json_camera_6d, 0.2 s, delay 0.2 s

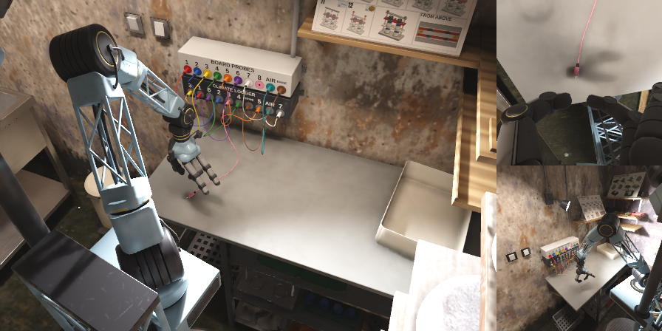R -232 38 1515, 0 76 65, 80 39 -46, 24, tips 0 -25 158, 30 124 157, 0 22 160, -30 125 157. Base. Camera 1239, -2 -70 -72
{"arm": {"position": [-0.232, 0.038, 1.515], "rotation": [0.603, -0.514, 0.611, 0.798, 0.391, -0.458], "gripper": 0.024, "thumb": [0.000, -0.025, 0.158], "index": [0.030, 0.124, 0.157], "middle": [0.000, 0.022, 0.160], "ring": [-0.030, 0.125, 0.157]}, "base": [0.000, 0.000, 0.000]}

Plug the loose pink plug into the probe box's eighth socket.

{"arm": {"position": [-0.237, 0.065, 1.540], "rotation": [0.696, -0.458, 0.554, 0.718, 0.471, -0.512], "gripper": 0.024, "thumb": [0.000, -0.025, 0.158], "index": [0.030, 0.125, 0.157], "middle": [0.000, 0.023, 0.160], "ring": [-0.030, 0.124, 0.157]}, "base": [0.000, 0.000, 0.000]}
